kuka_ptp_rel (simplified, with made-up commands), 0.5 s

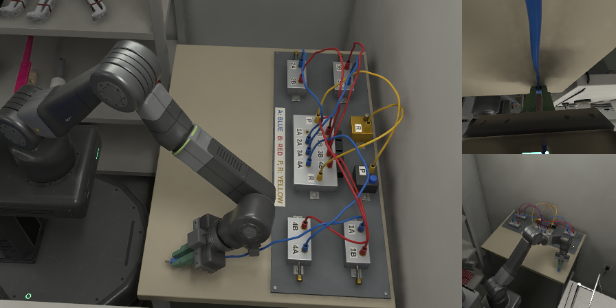R joints 22 55 68 -20 98 -24, 446 -305 820, -70 -8 -71, 12 -99 0, 11. Torso joints 329. Base. Camera 584 -811 1948, -3 57 -82, 100 5 0

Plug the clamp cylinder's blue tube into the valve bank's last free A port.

PTP_REL {A1 -1.83, A2 -11.52, A3 1.13, A4 8.72, A5 -2.48, A6 3.46}
GRIP(0.0)
